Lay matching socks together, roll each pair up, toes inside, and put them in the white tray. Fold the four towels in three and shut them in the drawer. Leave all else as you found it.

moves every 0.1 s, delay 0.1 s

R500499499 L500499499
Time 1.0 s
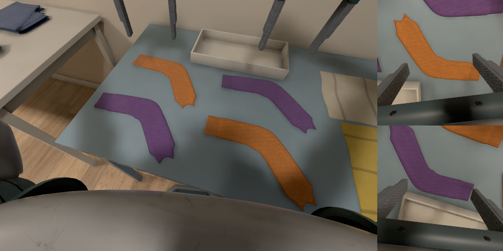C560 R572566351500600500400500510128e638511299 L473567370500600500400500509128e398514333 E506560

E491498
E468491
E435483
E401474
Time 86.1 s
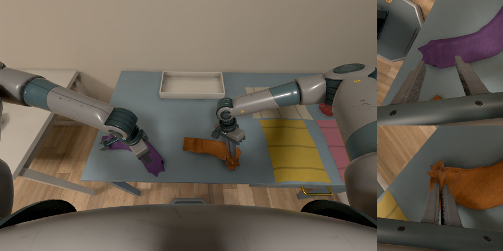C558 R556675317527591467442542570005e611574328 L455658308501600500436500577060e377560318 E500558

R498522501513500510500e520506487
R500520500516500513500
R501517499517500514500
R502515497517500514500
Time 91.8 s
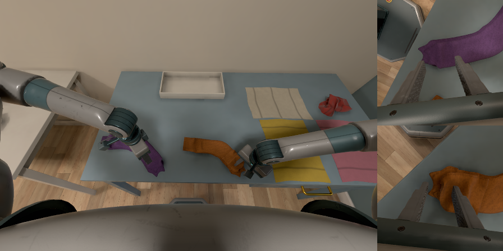C558 R567687303494600507436491576048e646580296 L455658309501600500437500577060e376560319 E500558

hold
hold
hold
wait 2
R499500499501500500494
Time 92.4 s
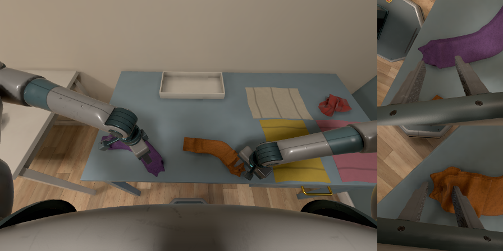C558 R567689303493599508436490577048e646581296 L455658309501600500436500577060e377560319 E500558

R498500500501500501500
R497500501501500501488
R497500502501500501500
R497500503502500501493
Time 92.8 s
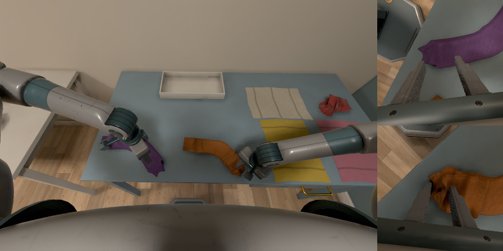C558 R566689303492599509437489576035e646581296 L455658309501600500437500577060e377560319 E500558

R497500503502500501500
R497500503502500502494
R496500503502500502500
R496500503503500502493
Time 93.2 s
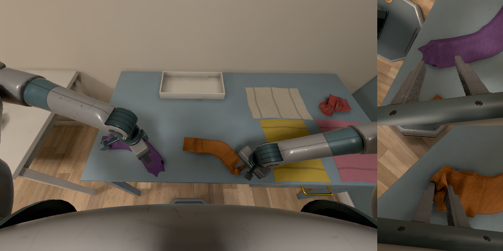C558 R565688304491599511437486576022e646582295 L455658309501600500437500577060e377560319 E500558

R496500503503500502500
R497500503503500503494
R497500503503500503500
R497500503503500502500
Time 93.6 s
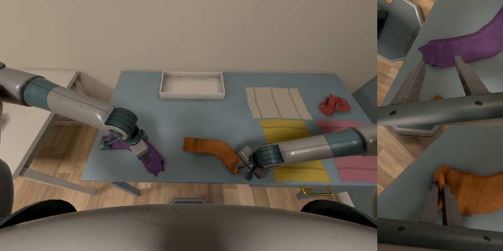C558 R564688305488598514437482576009e647582294 L455658309501600500437500577060e377560319 E500558

hold
hold
hold
hold
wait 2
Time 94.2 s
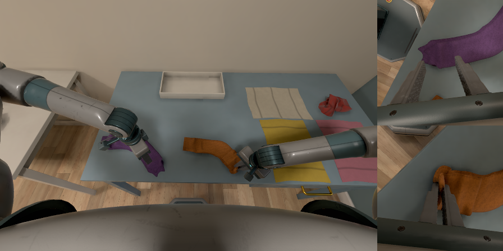C558 R564688306487598516437479575009e647582293 L455658309501600500437500577060e377560319 E500558

R499501499
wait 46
R500495499499500500500
R501490498498500499500
R502483496497500498500
R503478494495500496495
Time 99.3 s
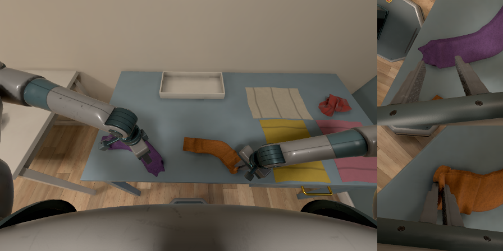C558 R564687306487598515437481575009e647582293 L455658309501600500437500577060e377560319 E500558

R507477491493500494500
R509481487490500491500
R513490483487500489500
R514498481484500487500
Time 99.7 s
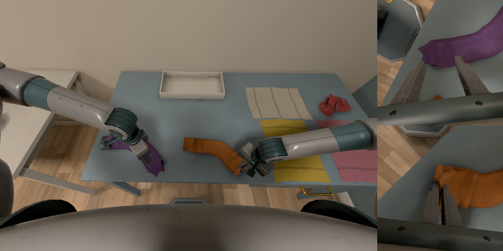C558 R566680303495600506436492577006e647577296 L455658309501600500437500577060e377560319 E500558

R514507482483500486500e476498531
R511512486483500486500
R508514490486500488500
R504513494489500491500
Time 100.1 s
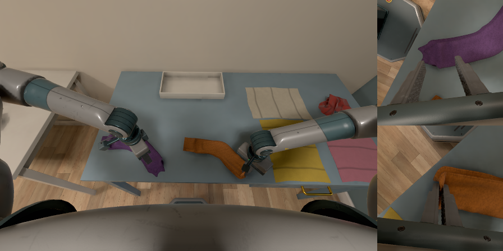C558 R571683298510599488437516576006e641577305 L455658309501600500437500577060e377560319 E500558

R502508496
R501504497497500497500
hold
hold
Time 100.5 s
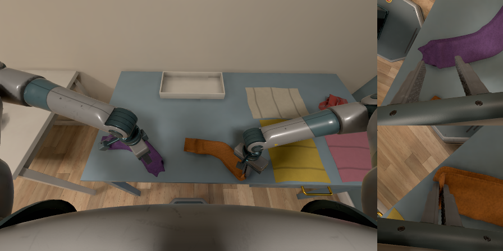C558 R572685297516597480438525574006e635579310 L455658308501600500437500577060e377560319 E500558

hold
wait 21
R499496499498500498500
R499493500495500496500
R497490502492500493500
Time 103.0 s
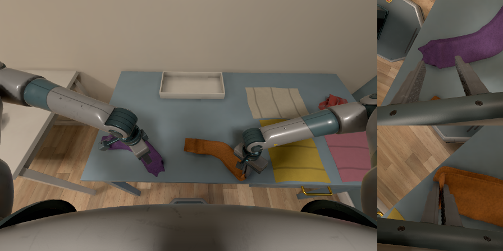C558 R572685297517597480438526574006e634579310 L455658309501600500437500577060e377560319 E500558

R496488504489500491500
R495489505487500490500
R495491506486500489500
R494493506486500489500
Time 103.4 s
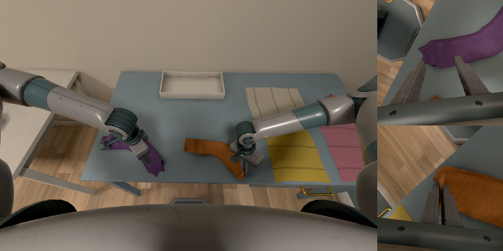C558 R571682298525592470441539571006e627578317 L455658309501600500437500577060e377560319 E500558

R493494507487500489500
R492494507487500489500
R492495507487499489500
R492498508487499489500
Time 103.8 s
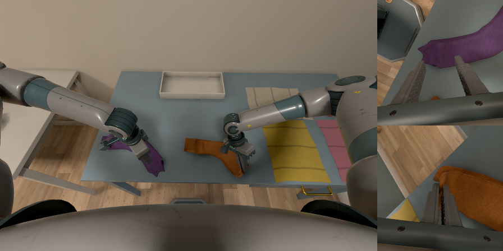C558 R569680300536582456448557563006e616579324 L455658308501600500437500577060e377560318 E500558

R492500509487500489500
R492503509487500489500
R493505508487500489500
R494508506489499490500
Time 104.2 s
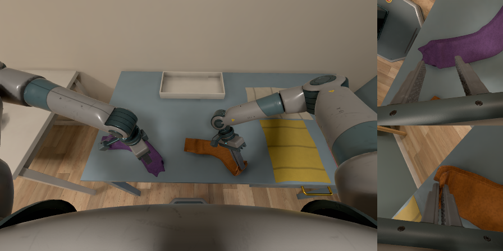C558 R566680303546569444456572553006e603584329 L455658308501600500437500577060e377560318 E500558

R495511504491499492500
R497511503494500494500
R498510501496500496500
R500506500498500498500
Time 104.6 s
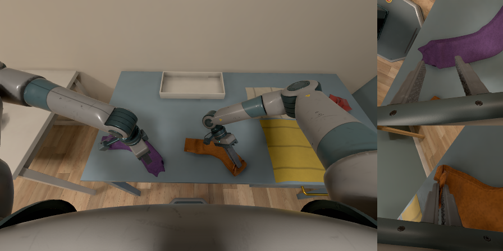C558 R564683305553557437464582544006e592591330 L455658308501600500437500577060e377560318 E500558

hold
hold
hold
hold
hold
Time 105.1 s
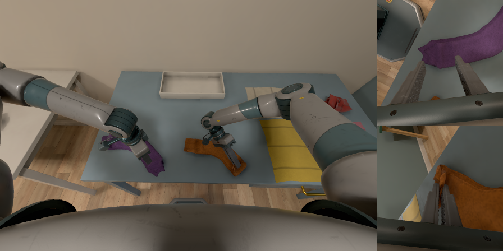C558 R564685306554555436465584542006e589592330 L455658308501600500437500577060e377560318 E500558

hold
R501500500
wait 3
R502497497499500500514
R503495496
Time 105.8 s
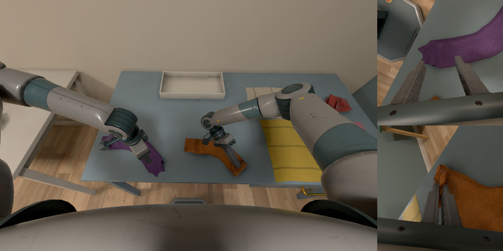C558 R564685306554555436465584542006e589593330 L455658308501600500436500577060e377560318 E500558

R502497496
R502498497
hold
R501499499
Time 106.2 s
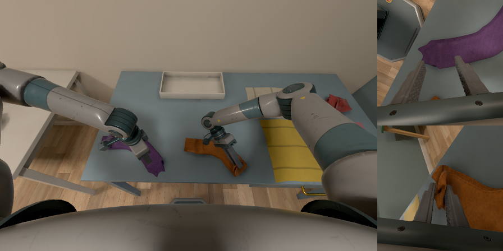C558 R565684305554554435465584541020e590592330 L455658308501600500436500577060e377560318 E500558

hold
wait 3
R499500501
R497500504
R493499508
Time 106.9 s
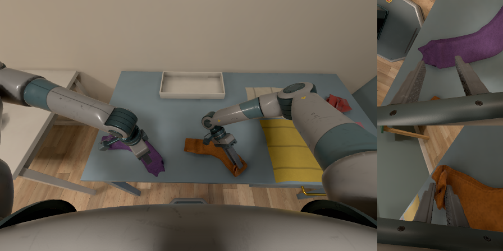C558 R565684305554554435465584541020e590592330 L455658308501600500437500577060e377560318 E500558

R490499511501500500500
R488499513
R489499513
R491499511
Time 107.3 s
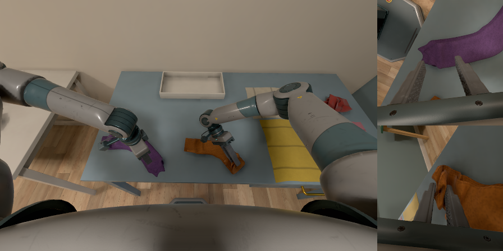C558 R562684309554554435465584542020e587592331 L455658308501600500436500577060e377560318 E500558

R493499509
hold
hold
R500500500
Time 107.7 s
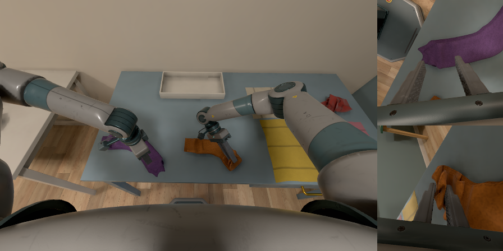C558 R559684312554554435465584542020e584592331 L455658308501600500437500577060e377560318 E500558

hold
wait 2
R500500499500500500495
R500500499500500501490
R499501500500500501493
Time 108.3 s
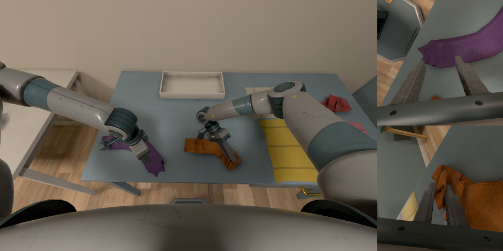C558 R559684312554554435465584542014e583592331 L455658308501600500437500577060e377560318 E500558

R499501500500500501495
R499502500
R499501500
hold
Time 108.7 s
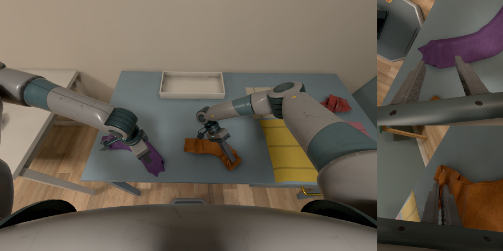C558 R558684313553555435465584542006e583593331 L455658308501600500437500577060e377560318 E500558

hold
hold
R502498497501500500500
R505497494502500501500
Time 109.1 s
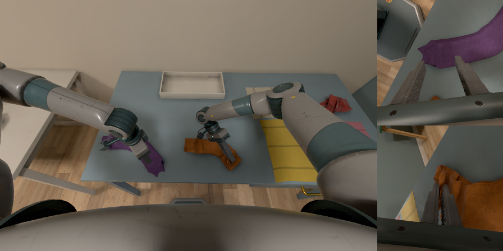C558 R558685313553555435465584542006e583593331 L455658308501600500437500577060e377560318 E500558

R508495491503500501500e512491502
R511495488503500502500
R512496486503500502500
R513498485503500502500
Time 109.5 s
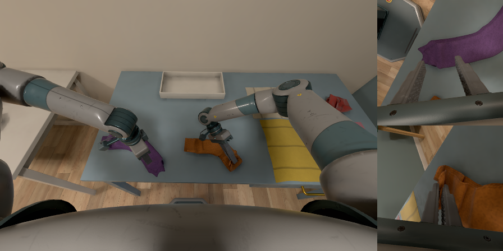C558 R561683310553558437463582544006e586590332 L455658308501600500437500577060e377559318 E500558

R513501484503500502500
R512503484502500502500
R510504486501500502500
R508504489501500502500
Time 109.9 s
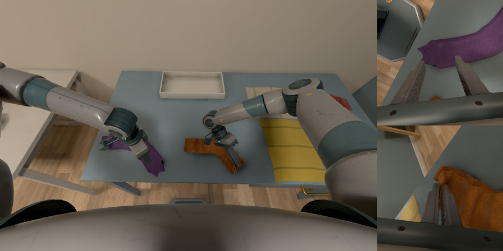C558 R565684305551561439461580547006e593589331 L455658308501600500437500577060e377559318 E500558

hold
hold
hold
hold
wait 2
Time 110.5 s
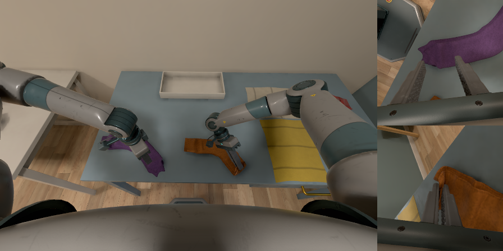C558 R566685303550562440460579547006e596589330 L455658308501600500436500577060e377559318 E500558

R499499499 B499499501
R499499500 B499497501
R498499500 B498496502
R498500500500501500500 B498496502
R497500500 B498496503
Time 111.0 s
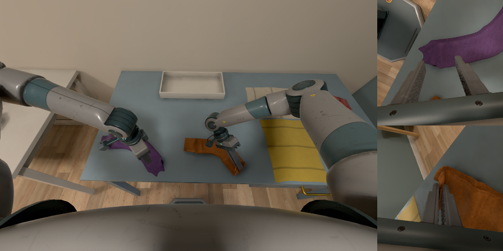C558 R566684304551562440461579547006e596589330 L455658308501600500437500577060e377559318 E500558

R496499500 B498495503
R495499501501501500500 B497494503
R495499501 B497493504
R495500501 B496493504
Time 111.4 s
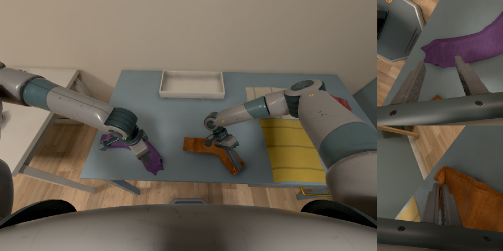C558 R565685304550561439461579548006e595589330 L455658308501600500437500577060e377559318 E500558

R495500502500501500500 B496492505
R494500502 B496491505
R493499502500502500500 B496491505
R493499502 B495490505
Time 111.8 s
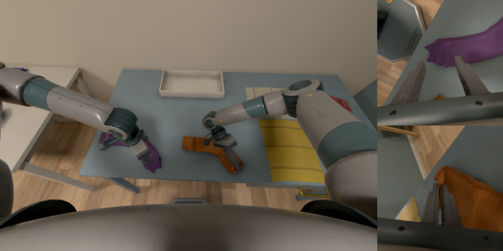C558 R562685305549562439462579549006e593590330 L455658308501600500437500577060e377559318 E500558

R492499502 B495489506
R491499502500501500500 B495489507
R491500503500502500500 B494489507
R491500504 B494488507
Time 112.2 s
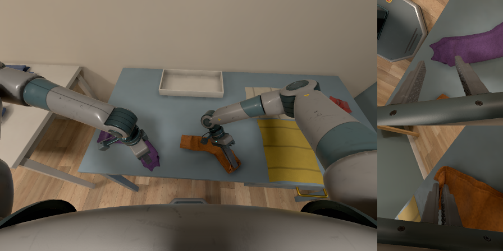C558 R559685306548562438463579549006e591590331 L455658308501600500437500577060e377559318 E500558

R491499504500502500500 B494487507
R490499504 B494487507
R490499504500502501500 B493486508
R489500503500502501500 B493486508
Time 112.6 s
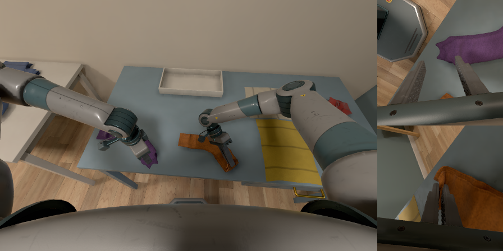C558 R556685308547561437464579550006e588591331 L455658308501600500437500577060e377559318 E500558

R489500504501502500500 B493486508
R489500504501502500500 B493485508
R488499505501502500500 B493485509
R489499505500502500500 B493485509
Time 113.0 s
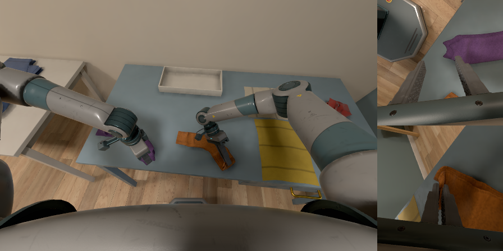C558 R552685309546562436465579551006e586591331 L455658308501600500437500577060e377559318 E500558

R488499505500503500500 B493485509
R488500505 B492484509
R488500505500503501500 B492484509
R488500505 B492484509
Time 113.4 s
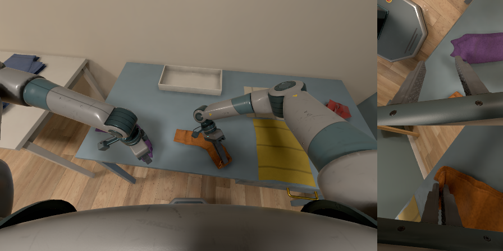C558 R548685311544561434467579552006e583592332 L455658308501600500437500577060e377559318 E500558

R488499505500502500500 B493484509
R488499505500502500500 B493483509
R488499506500502500500 B492483510
R488499506500502500500 B492484510
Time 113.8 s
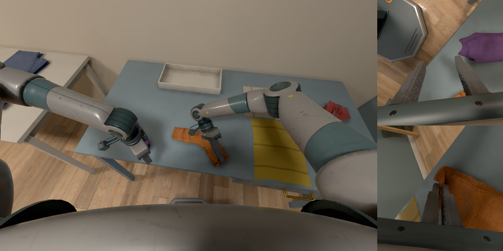C558 R544685313542561433468579552006e579593332 L455658308501600500437500577060e377559319 E500558

R488499505501502500500 B492484509
R488499506501503500500 B492484509
R489500506 B492484509
R489500506500502501500 B493484509
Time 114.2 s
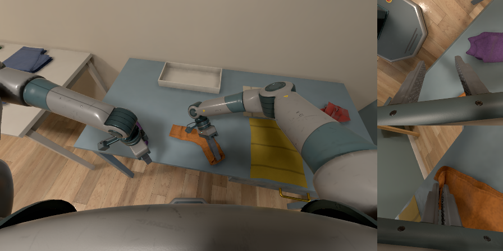C558 R540684315540562432469579553006e576593332 L455658308501600500437500577060e377559318 E500558

R489500506500502501500 B493484509
R489499506500502500500 B493485509
R489499506500503500500 B493485508
R489499506 B493485508
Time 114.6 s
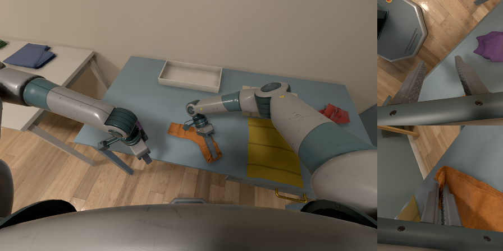C558 R536685317538562431470579554006e572594332 L455658308501600500436500577060e377559318 E500558

R490499506501502500500 B493486508
R491499506501502500500 B493486508
R490499505501502500500 B493486508
R490500505500502500500 B494487508
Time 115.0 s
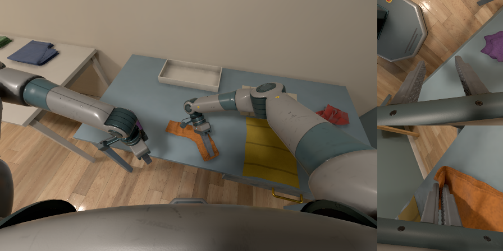C558 R532685320537562430472579555006e569594332 L455658308501600500437500577060e377559318 E500558

R491500505500502500500 B494488507
R492500505 B494488507
R492499505 B494488507
R492499504500501501500 B495488507
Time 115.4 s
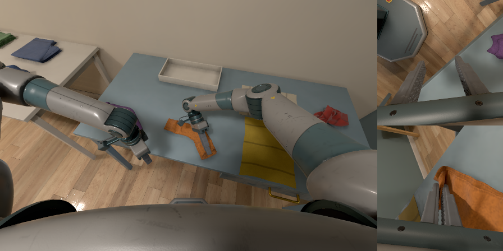C558 R529685322535561429474579556006e565595332 L455658308501600500437500577060e377559318 E500558

R493499504500502501500 B495489506
R494499504 B495490506
R494499504501502500500 B495491505
R494499503 B496491505
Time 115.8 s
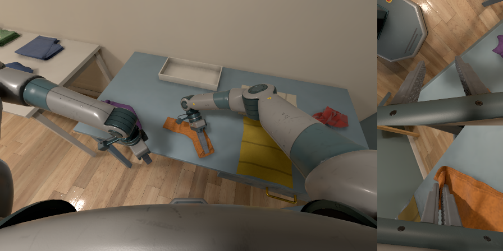C558 R526685324533562429474579556006e562595332 L455658308501600500437500577060e377559318 E500558

R494499503 B496492505
R495500503500501500500 B496492505
R496500503 B497493504
R497499502500501500500 B497494503
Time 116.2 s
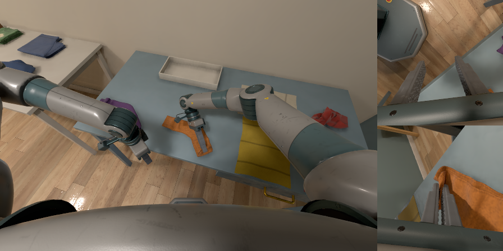C558 R524685325533562429475579557006e560596332 L455658308501600500437500577060e377559318 E500558

R497499502 B497495503
R497499501 B498495503
R498499501500501500500 B499496502
R499499501 B499497501
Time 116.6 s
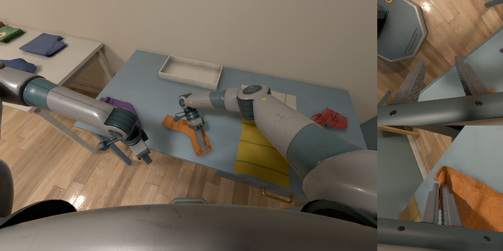C558 R522685326532562428476579557006e558596332 L455658308501600500436500577060e377559318 E500558

R499500501 B498498501
hold
R500499499 B500499501
hold
